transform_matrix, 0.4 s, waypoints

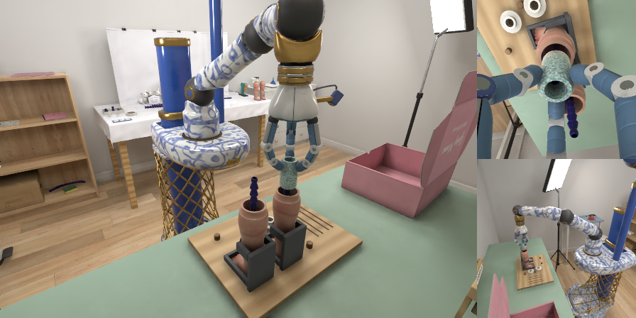R 623 -97 262, 1 3 -100, 70 -72 -2, 28, tips 0 -23 146, 19 11 146, -19 11 146. Base. Camera 930 -439 468, -74 53 -41, 58 82 0
matrix: 0.718 0.696 0.008 0.623 0.695 -0.718 0.032 -0.097 0.028 -0.018 -0.999 0.262; gripper: 0.028; thumb: 0.000 -0.023 0.146; index: 0.019 0.011 0.146; middle: -0.019 0.011 0.146
base: 0.000 0.000 0.000

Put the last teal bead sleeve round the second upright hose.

matrix: 0.718 0.696 0.008 0.622 0.696 -0.718 0.031 -0.097 0.027 -0.016 -0.999 0.218; gripper: 0.013; thumb: 0.000 -0.008 0.140; index: -0.002 -0.001 0.135; middle: 0.001 0.000 0.136
